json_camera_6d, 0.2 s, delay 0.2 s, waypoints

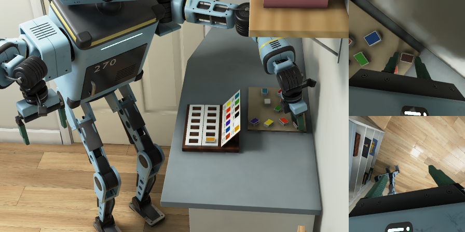R -379 46 1623, 5 79 61, -81 39 -44, 110. L 444 23 1992, 27 71 65, 29 58 -76, 44. Base. Camera 1286, -5 -79 -61
{"right": {"position": [-0.379, 0.046, 1.623], "rotation": [0.591, 0.470, -0.656, -0.805, 0.395, -0.443], "gripper": 0.110}, "left": {"position": [0.444, 0.023, 1.992], "rotation": [0.918, -0.394, 0.044, 0.286, 0.582, -0.761], "gripper": 0.044}, "base": [0.000, 0.000, 0.000]}

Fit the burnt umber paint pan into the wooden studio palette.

{"right": {"position": [-0.379, 0.045, 1.623], "rotation": [0.591, 0.469, -0.657, -0.805, 0.395, -0.443], "gripper": 0.110}, "left": {"position": [0.444, 0.022, 1.991], "rotation": [0.918, -0.394, 0.044, 0.286, 0.581, -0.762], "gripper": 0.026}, "base": [0.000, 0.000, -0.001]}
